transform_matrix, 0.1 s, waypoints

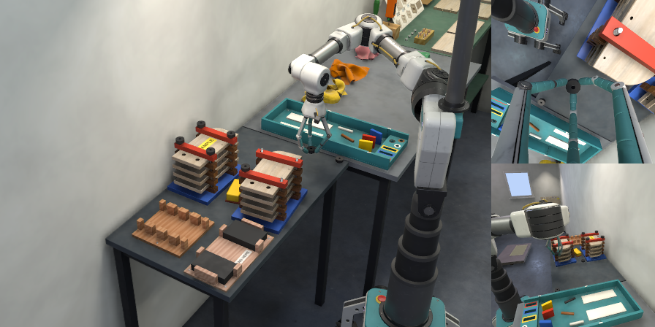R 414 -186 161, 0 0 -100, 97 -25 0, 26, tips 0 -20 199, 17 9 199, -17 10 199. Base. Camera 226 1748 1437, 18 -80 -57, -98 -22 0
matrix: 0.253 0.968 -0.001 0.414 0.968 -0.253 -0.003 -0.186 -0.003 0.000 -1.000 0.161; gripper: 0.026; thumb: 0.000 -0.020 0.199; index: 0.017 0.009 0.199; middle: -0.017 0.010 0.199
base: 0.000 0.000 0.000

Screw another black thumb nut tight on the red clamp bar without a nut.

matrix: -0.127 0.992 -0.001 0.440 0.992 0.127 -0.002 -0.139 -0.002 -0.001 -1.000 0.200; gripper: 0.012; thumb: 0.000 -0.011 0.196; index: 0.005 0.003 0.195; middle: -0.004 0.003 0.194
